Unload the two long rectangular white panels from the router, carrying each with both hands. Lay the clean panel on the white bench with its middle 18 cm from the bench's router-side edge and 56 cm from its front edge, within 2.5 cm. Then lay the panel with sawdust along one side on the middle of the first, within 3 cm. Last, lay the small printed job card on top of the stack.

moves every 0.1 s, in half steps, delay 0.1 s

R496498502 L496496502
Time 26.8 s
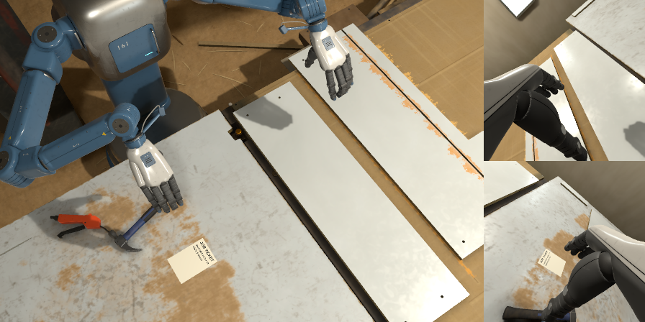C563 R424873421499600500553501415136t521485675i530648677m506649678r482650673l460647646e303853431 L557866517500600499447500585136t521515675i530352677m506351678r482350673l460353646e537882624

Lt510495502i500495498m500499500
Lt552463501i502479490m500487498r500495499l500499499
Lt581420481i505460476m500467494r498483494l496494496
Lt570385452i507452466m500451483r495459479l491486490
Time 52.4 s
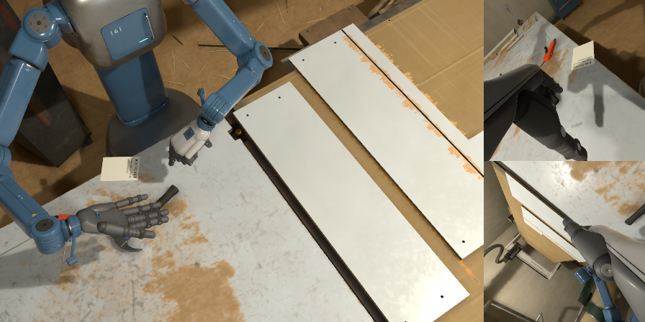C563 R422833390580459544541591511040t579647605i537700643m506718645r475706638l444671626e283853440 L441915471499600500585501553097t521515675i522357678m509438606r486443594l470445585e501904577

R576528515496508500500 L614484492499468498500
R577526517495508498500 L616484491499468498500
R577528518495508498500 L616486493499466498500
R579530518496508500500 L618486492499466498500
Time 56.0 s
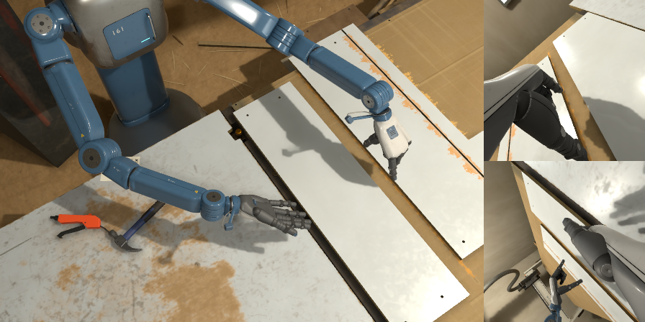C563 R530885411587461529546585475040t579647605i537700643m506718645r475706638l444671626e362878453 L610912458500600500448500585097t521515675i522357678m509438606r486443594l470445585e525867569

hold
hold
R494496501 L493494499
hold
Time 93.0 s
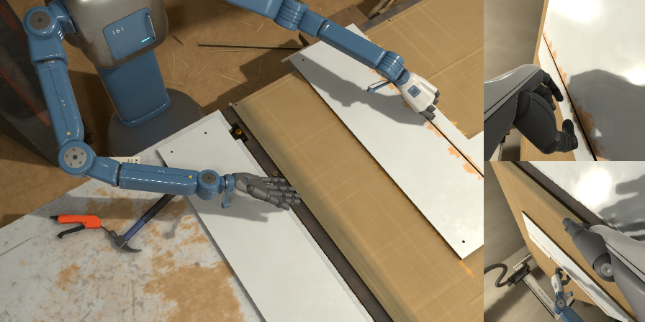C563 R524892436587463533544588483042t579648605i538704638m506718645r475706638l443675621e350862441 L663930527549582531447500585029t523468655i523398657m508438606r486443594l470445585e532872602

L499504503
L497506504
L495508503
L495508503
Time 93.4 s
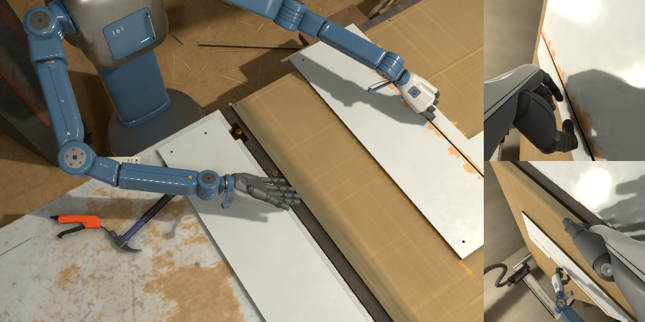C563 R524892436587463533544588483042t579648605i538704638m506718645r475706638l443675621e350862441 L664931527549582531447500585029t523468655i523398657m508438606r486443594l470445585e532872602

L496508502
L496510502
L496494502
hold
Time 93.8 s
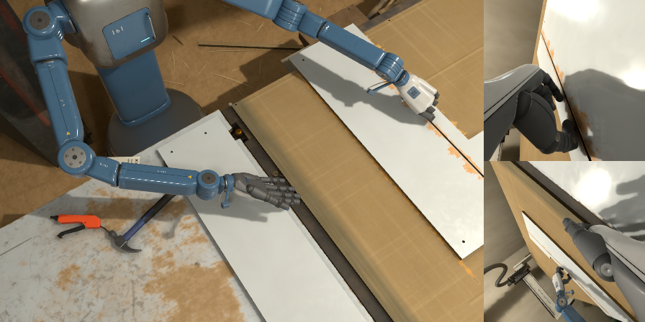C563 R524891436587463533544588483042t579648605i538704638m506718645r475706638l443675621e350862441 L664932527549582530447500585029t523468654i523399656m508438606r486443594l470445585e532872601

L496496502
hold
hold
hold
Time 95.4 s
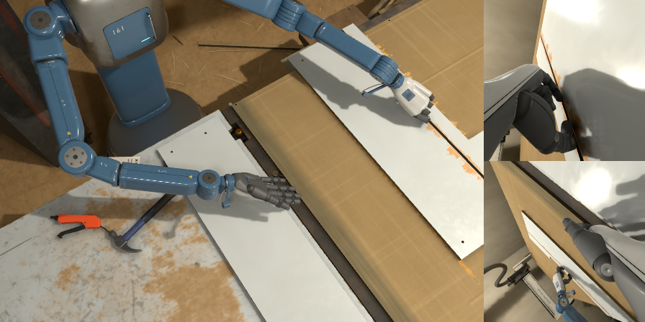C563 R524892436587463533544588483042t579648605i538704638m506718645r475706638l443675621e350863441 L658933525549582530447501585029t520468655i523398656m508438606r486443594l470445585e530876606

R495496498 L450502464t506500499
L457500470t506499499
L472494478t506499499
R500498504 L488488494t506499499
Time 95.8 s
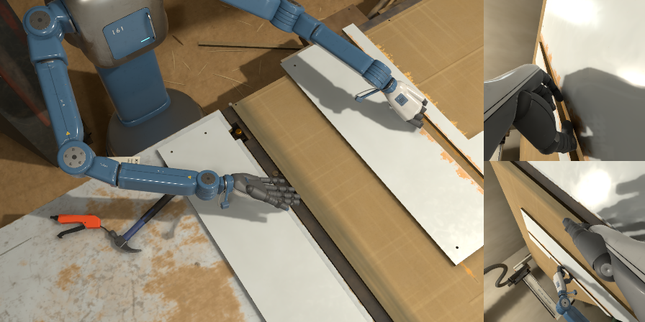C563 R524892436587463533544588483042t579648605i538704638m506718645r475706638l443675621e350862441 L651933520549581531447500585029t522469655i523399656m508438606r486443594l470445585e529879606

L498484501i500501500
L504482505t505498499
R496496500 L513486509i500501500
L521492516t499499500i500499500
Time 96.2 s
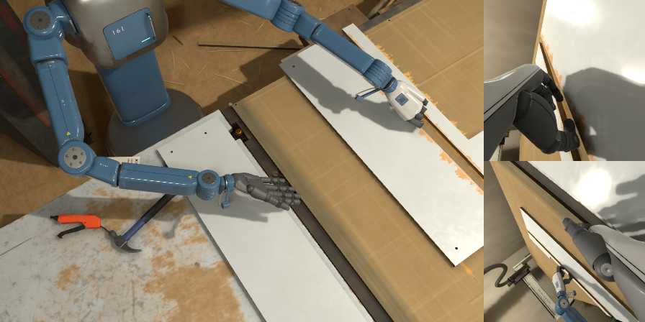C563 R524892436587463533544588483042t579648605i538704638m506718645r475706638l443675621e350862441 L653931520549582531447500585028t527468654i523399656m508438606r486443594l470445585e530877606

L518498514t497500500i500499500
R500498504 L507498510t496501500
hold
R496496500 L496494502t499501501
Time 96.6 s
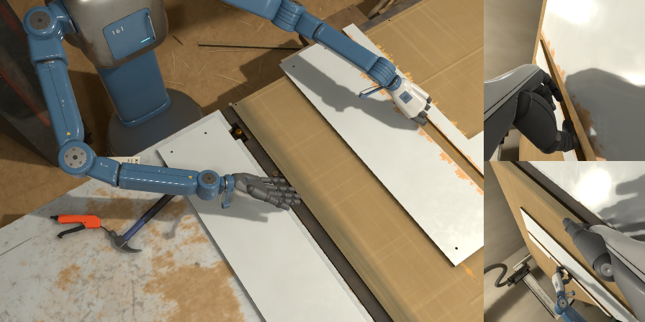C563 R524892436587463533544588483042t579648605i538704638m506718645r475706638l443675621e350863441 L655932523549582531447500585029t523468654i523398656m508438606r486443594l470445585e530876606

hold
R495508498 L497502499498500501500t499502505i499498504
R498528496 L497516504495498507500i499498505
R500546496 L497520504494498510500i499499503
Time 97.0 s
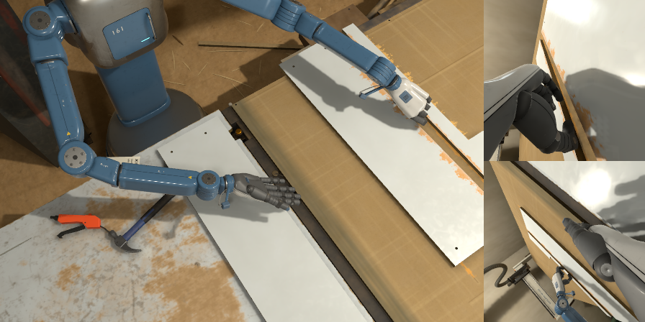C563 R524894436587464533544588483042t579648605i538704638m506718645r475706638l443675621e350865442 L655933522547583530447500585032t523470658i522396660m508438606r486443594l470445585e530876605

R502550495 L496512500494498510500t497502505i499497506
R501544497 L488500497495500507500t498502505i499498505
R499534498 L479490492t499504508i499496508
R497524499 L470488488497500504500t500502503i500499503
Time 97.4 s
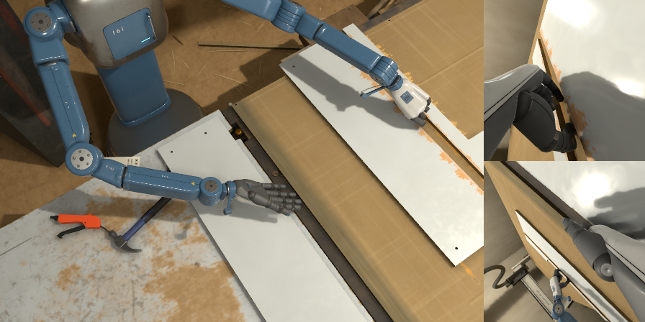C563 R525904435587463534544588483042t579648605i538704638m506718645r475706639l443675621e353873447 L654935521543586527446500584036t520473665i521393667m508438606r486443594l470445585e530877605

R497514499m500501499 L466486481496500506500t500504507i501498507
Rm499502498 L465486477493500514500t501502503i501498503
Rm499502497r499504496 L457490470488500521500t502503506i501495509
Rr499504495 L449494462484502527500t504501502i502498504
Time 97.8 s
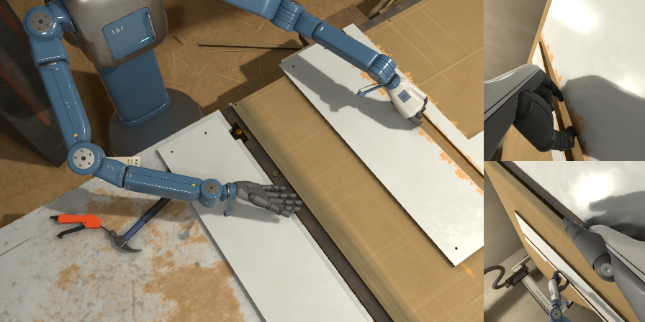C563 R525905435587463534544588483040t579648605i538704638m507715649r476703642l443675621e353874448 L649932520537590524445500584042t517476670i520389673m508438606r486443594l470445585e530877605

Rm498503496 L439498451482504528500t508500504i503496506
Rm498505494r498506492 L430504442483506530500i504500503
R493504499m498506493 L423506437483506530500t510503503i505497502
Rm498506492r498506493 L422510438483506530500t511503503i506500501
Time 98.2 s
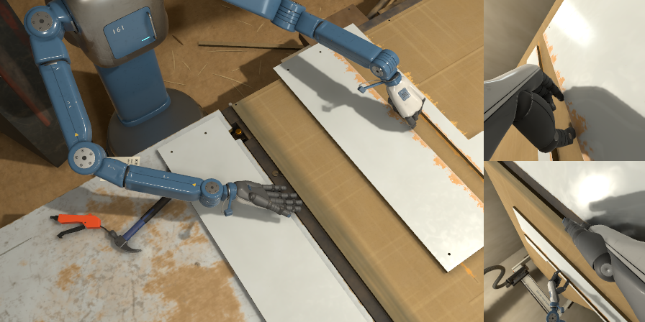C563 R525905435586462533545588483041t579648605i538704638m507715647r476703641l443675621e353875448 L639931512519598511445501583045t514477674i518383679m508438605r486443594l470445585e530877603

Rm498506492r498506493 L424510443483506530500t510508502i507497500
L427510449483504530500t511512502i507492500
R495508498m499504495r498506493 L431510453483504530500t512515501i507490499
R496510500 L432506455482504528500t511511501i506494500
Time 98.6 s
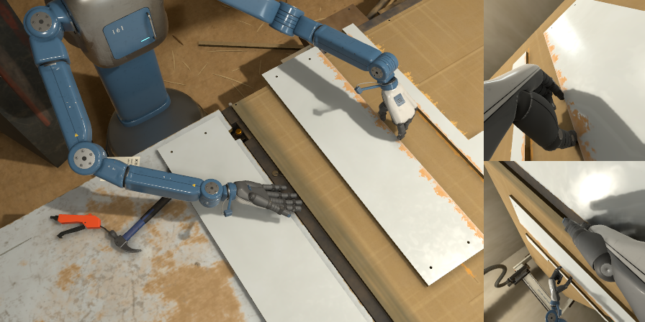C563 R525904435586462533545588484041t579648605i538704638m506717645r475704639l443675621e353876448 L628931503503600502445500584055t515485676i521380679m508438605r486443594l470445585e528878601

Rm499504496 L430504451482504528500t511511501i506493500
Rr498506492 L429502449482502528500
Rm499505495r498507491 L431500449482502528500t509509500i505491500
Rm499507492 L431500449482504528500t510508500i505491500
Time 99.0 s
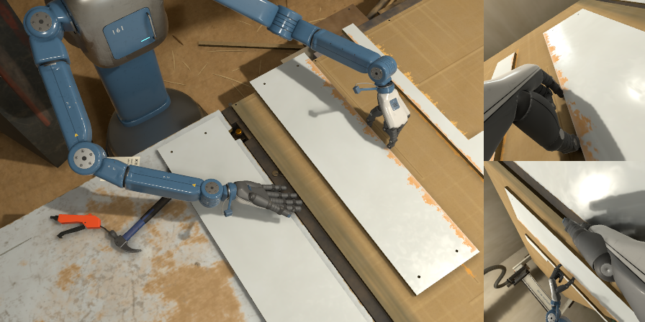C563 R525905435586462533545588483041t579648605i538704638m506716647r475703641l443675621e353875448 L616932495485598490445500584069t517496677i522374678m508438606r486443594l470445585e526881598

R499506503 L431502449482504528500t510508499i505489499
R503508505m499507491 L432502450482502528500t509509499i505490499
R505508506m499507491r497508490 L429502450482502528500i505491499
R506510508m498507490r497508490 L429502450483502526500t510508500i505491500
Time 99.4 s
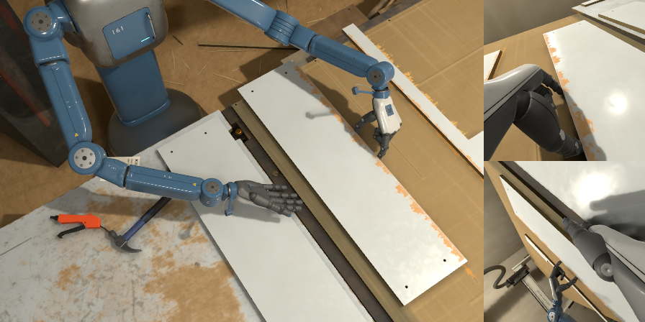C563 R526904435587463533544588483041t579648605i538704638m507716646r476704640l443675621e354874448 L605932487468592479446500584083t519504676i522363677m508438606r486443594l470445585e524884594

R506510508m498507491 L433502452488504521500i505494500
R506510508m498507491 L441502460492504515500t510505500i504495500
R506512508m497506493r496508490 L446502461t511503500i505497500e488510484
R506512508 L452500465t511505500i505496500
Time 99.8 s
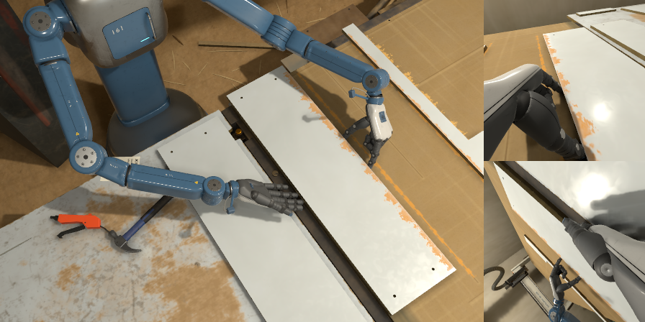C563 R528904436587464533543589482041t579648605i538704638m507717645r476705639l443675621e355873448 L594932479458587473446500584092t519510676i521356677m508438606r486443594l470445585e521888591

R507512510r496509489 L456500468497502504500t513503500
L453504467t515505500i509497500
R505512511r495510487 L459504471t516503500i510498500
Ri499500500m496509490r496510487l500496504 L475500481t512501500
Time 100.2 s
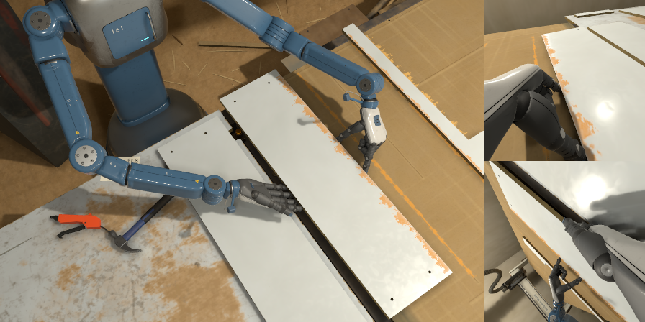C563 R528905436588466533541589482040t579648605i539704637m507714648r475702643l443676620e356870447 L589933476458586472446500584098t519515675i520353677m508438606r486443594l470445585e519890592

Rr496510487l501496504 Lt512499501i509498500
Rm497512486r496511486l501497502 L477500484t512497501i509498500
Rm497510487r496513483l500500499 Lt512496502
Ri498499501m497513484r496514482 Lt512495502i510499501
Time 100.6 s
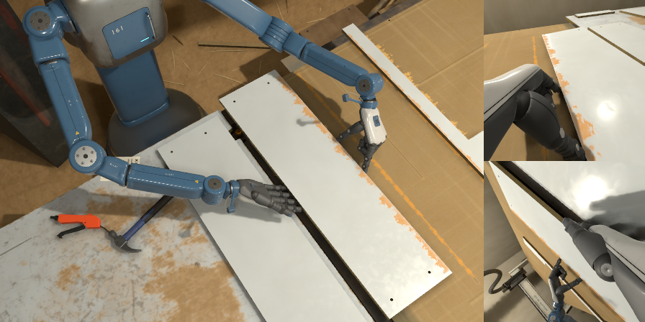C563 R528905436588467533541589481041t579648605i539705636m506714650r475702643l444674621e356870446 L589932475458586472445500584097t518515675i520355677m508438606r486443594l470445585e519891592

Ri498498502m497515480r496515481l500499501 Lt512494502
Rm496512483r496514481l500501500 Lt510494502
R506510513i499496505m496512483l500499502 Lt507494502i506500501
R503508510505498491500i500495505r496511485l500500501 L486498489
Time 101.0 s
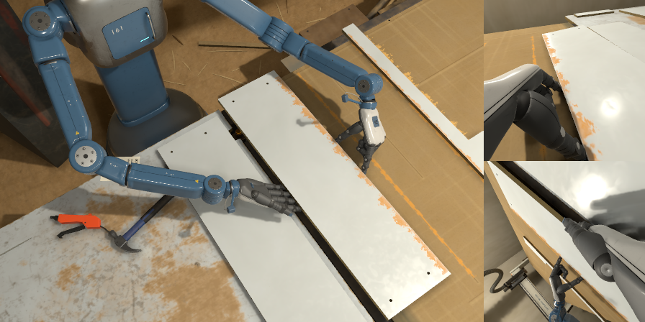C563 R528904436588466533542589482042t579648605i537706634m507716647r476704641l444675621e356870447 L588933475457586472445500584096t520513676i522352677m508438606r486443594l470445585e519891592

R495498504507498488500i500495505m496512483r496509487l499500500 L492496493t505497501i503501501
R492486502511498481500r495513479l500500499 L499494498t503502500i501500500
R488476497515498480500m496511483r495512482 L510494506t501505499i499499500
R483468497514498478500i502495506m496506489r496510484l500499501 L518494514i499498499
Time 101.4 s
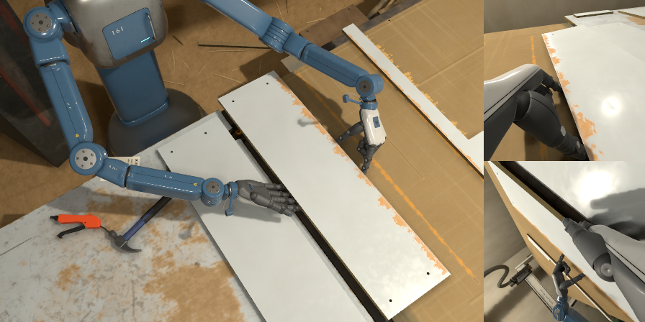C563 R526903435586459531547587486045t579648605i536707632m506721642r475709633l443676619e354876449 L589933475456586473446499584095t521512676i522353677m508438606r486443594l470445585e519891592

R483462497512500479500i502492510m497505491r496510485l500499502 L521494516t500503499
R483456497512500479500i503491512m498503493r497507489l500499502 L516494515t500501500
R482450495514500478500i503489513m499502495r498504494l501496505 L509492509i500497499
R481452493516498473500i503490512m500501496r501497505 L505492502
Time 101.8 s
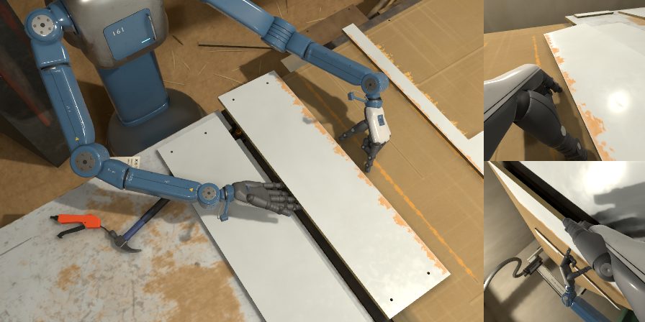C563 R522898432580446526557582493048t579648605i537709631m503725636r470719618l443678616e351887455 L593933477456585473447500585099t522517675i521355677m508438606r486443594l470445585e521888591

R483456493518500469500i503489513m501500496r503492513l501495506 L503496496t500499500
R484460494519500466500i502488514m502500496r504490515l501494507e536552556 L503496492
R487464495519500466500i502487515m502496503r503491513 L505498491
R489462496519500465500i501487515m502494509r502494508l500493508 L505496491
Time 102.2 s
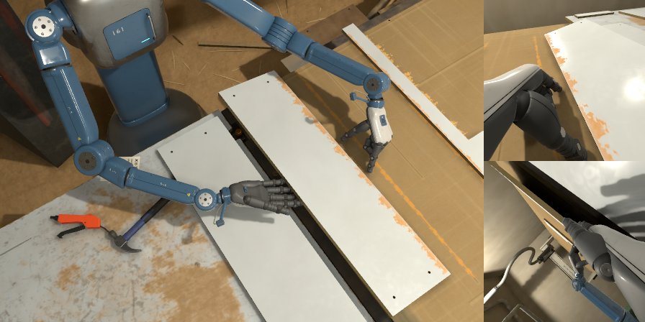C563 R518894430570431519570572502046t579648605i539707634m505724634r474709634l444677617e352896463 L595933476456585473447500585098t522515675i521354677m508438606r486443594l470445585e521886588

R493460499519500466500i501487514m501492512l500493508 L503494492
R496456502517500470500m501496506l500493508 L500496496
R503450505515500471500m500500501r500496504 L498494496
R505452506512500474500i499491509m500498503r500496505 L492496497
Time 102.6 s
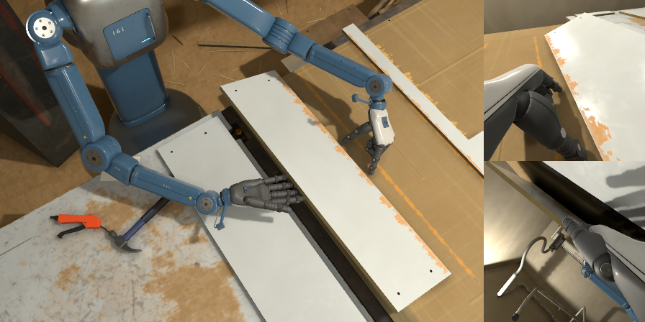C563 R517890429561422513578562507042t579648605i540702640m506720642r475708635l444674621e355901468 L596933474456585473447500585098t522515675i521354677m508438606r486443594l470445585e522884586

R503460507511500477500m500498503r500495506 L486494493
Ri498493506m501496505r500494507 L479496492
R503476505i498494505m501496506 L472496487
R503476505506500488500i498496504m500495506r501493508 L465496483
